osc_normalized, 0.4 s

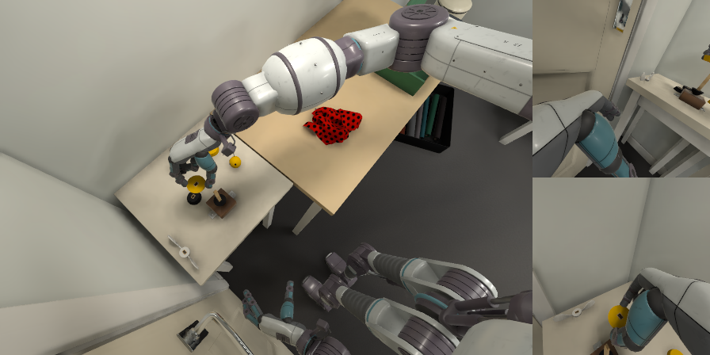R 601 257 976, -28 28 -92, 72 70 0, 27, tips 21 24 153, 22 89 155, 9 55 80. L 252 295 741, 66 -40 -64, -49 -87 4, 119, tips 21 14 152, 30 -130 154, 6 -130 154. Base. Camera 308 281 1611, 26 -26 -93, -67 -74 2

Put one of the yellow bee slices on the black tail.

[-0.077, -0.055, -0.011, 0.000, 0.000, 0.000, 0.80, 0.000, 0.000, 0.000, 0.000, 0.000, 0.000, 0.000, 0.000, 0.000, 0.000, 0.000, 0.000, 0.000, 0.000, 0.000, -1.00, 0.000, 0.000, 0.000, 0.000, 0.000, 0.000, 0.000, 0.000, 0.000, 0.000, 0.000, 0.000]
